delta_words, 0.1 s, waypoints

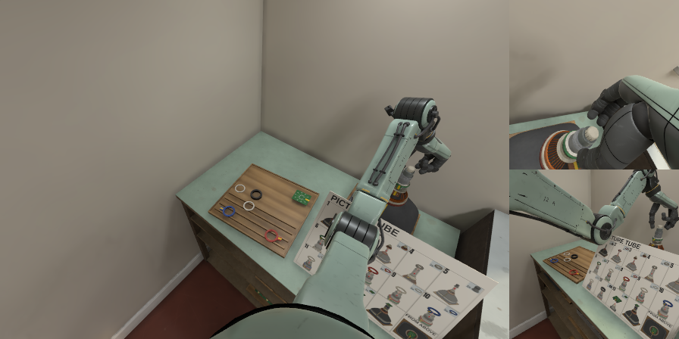R 511 532 515, 1 100 2, 100 -1 8, 50, tips 19 22 149, 31 91 150, 8 91 150, -14 48 79. Base. Camera 819, 0 72 69, 100 0 0

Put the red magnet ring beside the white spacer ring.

R left 28 up 38 away 4 ccw 1 open 1t499499500i501500500m500499500r500500500 B500500500
